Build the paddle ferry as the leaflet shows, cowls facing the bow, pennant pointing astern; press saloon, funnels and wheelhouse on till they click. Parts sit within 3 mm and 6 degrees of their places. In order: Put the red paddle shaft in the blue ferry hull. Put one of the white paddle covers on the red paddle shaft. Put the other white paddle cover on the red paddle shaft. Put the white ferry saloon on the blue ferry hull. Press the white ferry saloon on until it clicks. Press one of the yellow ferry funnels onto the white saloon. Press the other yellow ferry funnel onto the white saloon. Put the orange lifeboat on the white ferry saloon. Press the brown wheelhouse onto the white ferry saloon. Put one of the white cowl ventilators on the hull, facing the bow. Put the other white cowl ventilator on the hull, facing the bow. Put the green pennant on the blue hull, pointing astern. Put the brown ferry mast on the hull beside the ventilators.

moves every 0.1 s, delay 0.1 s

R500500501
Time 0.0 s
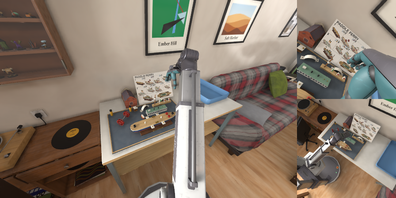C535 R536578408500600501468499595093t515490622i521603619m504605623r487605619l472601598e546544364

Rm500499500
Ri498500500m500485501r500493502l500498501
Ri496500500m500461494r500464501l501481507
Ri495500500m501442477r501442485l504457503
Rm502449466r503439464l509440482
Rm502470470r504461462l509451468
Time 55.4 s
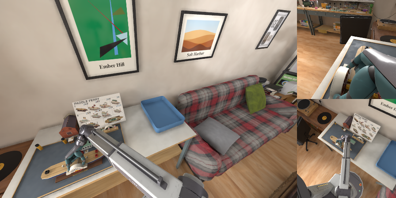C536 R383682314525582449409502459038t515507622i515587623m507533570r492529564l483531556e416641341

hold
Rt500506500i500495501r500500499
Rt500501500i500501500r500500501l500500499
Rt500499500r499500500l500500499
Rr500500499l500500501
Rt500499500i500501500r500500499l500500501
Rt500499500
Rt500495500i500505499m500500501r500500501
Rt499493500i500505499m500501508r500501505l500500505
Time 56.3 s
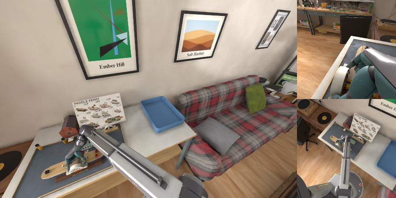C536 R383682314525582449409502459042t515505622i515590622m507533570r492529565l482531556e416641341

Rt499492500m500502509r500501506l500500509
Rm500502509l500501510
Rt500492499m500502508r500500506l500501504
Rt500492499i500499500m500502507r500500505l500501502
R501501501500500500500t501491499m500501506r499501503l500501502
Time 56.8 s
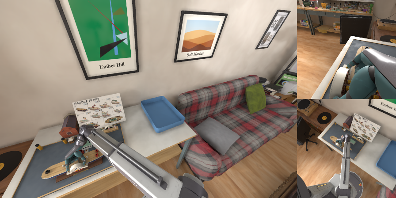C536 R383682314525582449409502459048t514502622i515594621m507535583r492529574l482532565e416641341

Rr499502504l500501505
Rt501492499
Rl500500502
Rm500501500l500500501
Rl500500501
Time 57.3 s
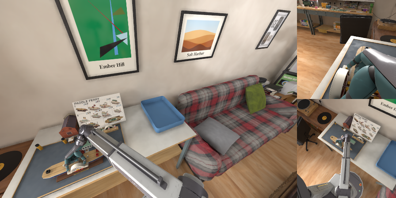C536 R383682314525582449409502459051t514499622i515593621m507536587r491531578l482532569e416641341

Rt502494499
hold
hold
Rt503496500
hold
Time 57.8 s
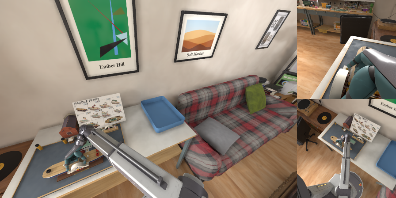C536 R383682315525582449409502459053t514497621i515593621m507537587r491531579l482532570e416641341

hold
Rt503497500
hold
Rt504498500
hold
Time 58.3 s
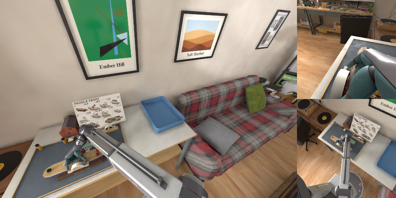C536 R383682315525582449409503459053t514497622i515593621m507537587r491531579l482532570e416641341

Rt504499500
Rt504499500
hold
Rt504500500
hold
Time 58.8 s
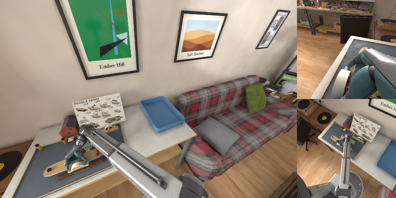C536 R383682315525582449409502459052t515498621i515593621m507537587r491531579l482532570e416641341

hold
hold
hold
hold
Rt501500500
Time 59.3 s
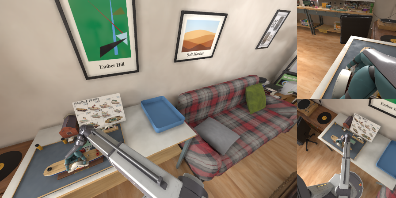C536 R383683314525582449409502459052t518497622i515593621m507537587r491531579l482532570e416641341

hold
Rt499501500
Rt498501500
hold
Rt497501500
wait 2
Rt498501500
Rt498501500
hold
Rt498501500
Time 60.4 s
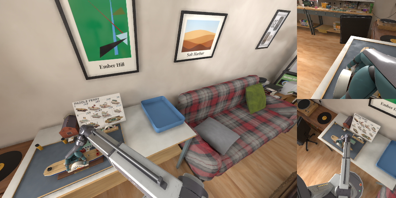C536 R383683314525582449409502459052t515498622i515593621m507537587r491531579l482532570e416641341

hold
Rt498501500
hold
hold
hold
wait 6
